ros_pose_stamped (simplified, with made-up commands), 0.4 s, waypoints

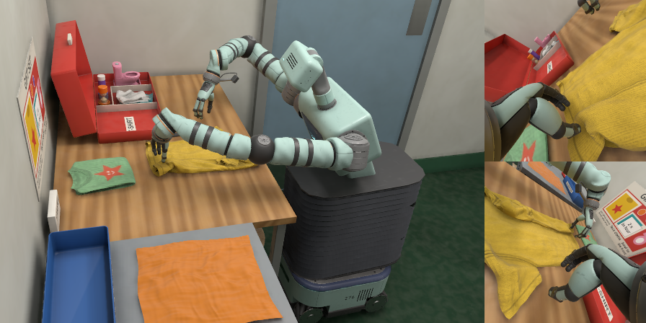R 562 -185 870, 0 0 -100, 75 66 0, 42, tips 12 12 104, 18 66 105, 3 67 105. L 751 1 822, 0 0 -100, -23 97 0, 36, tips 12 -15 104, 18 -64 105, 4 -64 105. Base. Camera 917 1317 1671, -27 -79 -55, -96 28 7
right_pose: {position: {x: 0.5618, y: -0.1852, z: 0.8701}, orientation: {x: 0.411, y: 0.912, z: -0.002, w: 0.000}}
right_gripper: {position: 0.0416}
right_thumb: {thumb_x: 0.0123, thumb_y: 0.0121, thumb_z: 0.1044}
right_index: {index_x: 0.0180, index_y: 0.0660, index_z: 0.1052}
right_middle: {middle_x: 0.0033, middle_y: 0.0666, middle_z: 0.1053}
left_pose: {position: {x: 0.7509, y: 0.0006, z: 0.8215}, orientation: {x: -0.118, y: 0.993, z: 0.000, w: 0.000}}
left_gripper: {position: 0.0362}
left_thumb: {thumb_x: 0.0123, thumb_y: -0.0152, thumb_z: 0.1044}
left_index: {index_x: 0.0177, index_y: -0.0639, index_z: 0.1055}
left_middle: {middle_x: 0.0036, middle_y: -0.0641, middle_z: 0.1052}
base: {forward: 0.0000, left: 0.0000, turn_left: 0.000}

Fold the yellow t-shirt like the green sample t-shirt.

right_pose: {position: {x: 0.5617, y: -0.1853, z: 0.8701}, orientation: {x: 0.411, y: 0.912, z: -0.002, w: 0.000}}
right_gripper: {position: 0.0417}
right_thumb: {thumb_x: 0.0125, thumb_y: 0.0126, thumb_z: 0.1044}
right_index: {index_x: 0.0179, index_y: 0.0655, index_z: 0.1053}
right_middle: {middle_x: 0.0034, middle_y: 0.0662, middle_z: 0.1053}
left_pose: {position: {x: 0.7368, y: 0.0025, z: 0.8482}, orientation: {x: -0.109, y: 0.994, z: -0.030, w: 0.002}}
left_gripper: {position: 0.0432}
left_thumb: {thumb_x: 0.0123, thumb_y: -0.0111, thumb_z: 0.1044}
left_index: {index_x: 0.0177, index_y: -0.0678, index_z: 0.1055}
left_middle: {middle_x: 0.0036, middle_y: -0.0681, middle_z: 0.1052}
base: {forward: 0.0000, left: -0.0001, turn_left: 0.000}
